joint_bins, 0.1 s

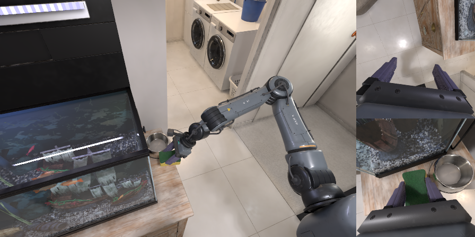R joints 7 111 -10 118 -43 0 -62, 500 -470 944, 61 4 -79, 7 -100 0, 51. L joints 143 4 -121 75 -71 56 -32, 518 19 1132, 8 -12 -99, -21 -97 10, 94. Torso joints 581. Base. Camera 526 -55 1670, -10 -66 -75, -99 12 3

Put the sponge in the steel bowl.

128 128 128 128 128 128 128 134 128 128 128 128 128 128 128 255 128 128 128 128
